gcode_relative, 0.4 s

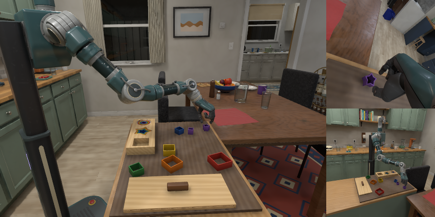R 622 -451 73, 0 -1 -100, 54 -84 0, 20, tips 15 23 124, 15 71 126, 6 44 74, -10 40 66, -21 39 60. Base. Camera -205 -971 492, 65 68 -34, 72 -70 -2

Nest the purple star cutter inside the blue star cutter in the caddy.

G91 G1 X1.8 Y0.2 Z-15.1 A0.0 B0.0 C0.0 S20.1
